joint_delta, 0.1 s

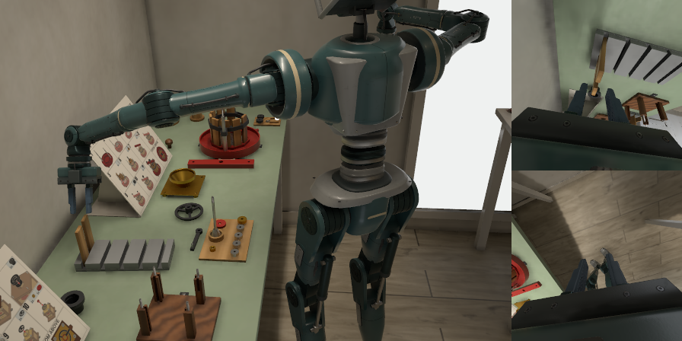R joints 107 73 -102 105 -84 93 68, 422 -378 330, 0 -1 -100, -59 -81 1, 34. L joints 68 80 -102 40 -93 79 -60, 212 779 165, -43 19 -88, -41 -91 0, 34. Torso joints 497. Base. Camera -1088 759 973, 80 -32 -51, -39 -92 -4

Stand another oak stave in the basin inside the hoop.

L491494499492508493498500 B500500500
